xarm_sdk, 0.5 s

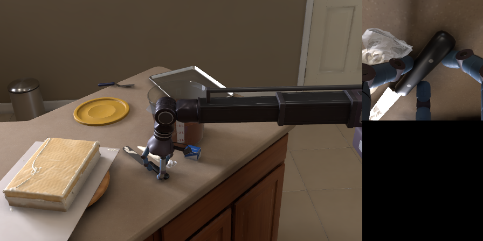R 122 887 20, 11 17 -98, -69 72 5, 36, tips 0 -20 147, 28 17 146, -21 14 147. Camera -1053 807 904, 86 -1 -51, -3 -100 -4
arm.set_servo_cartesian([121.8, 886.9, 19.6, 177.1, 11.6, -136.9])
arm.set_gripper_position(215)
arm.move_thumb(0.0, -20.4, 146.6)
arm.move_index(27.8, 16.6, 146.4)
arm.move_middle(-21.2, 13.6, 147.2)

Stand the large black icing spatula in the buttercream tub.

arm.set_servo_cartesian([121.9, 887.0, 19.4, 177.1, 11.6, -136.8])
arm.set_gripper_position(105)
arm.move_thumb(0.0, -0.4, 139.6)
arm.move_index(22.4, 10.8, 147.9)
arm.move_middle(-11.0, -4.2, 141.5)
